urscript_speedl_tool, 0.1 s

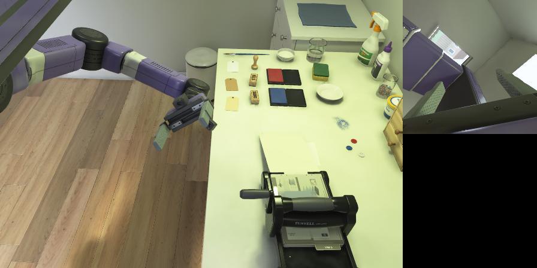R -51 510 510, -10 -33 -94, 85 -51 9, 110. Camera 863, -1 71 70, 100 1 0

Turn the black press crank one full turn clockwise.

speedl(in_tool([0.062, 0.005, -0.007, -1.00, -0.72, -1.51]), a=5)
rq_move(0)
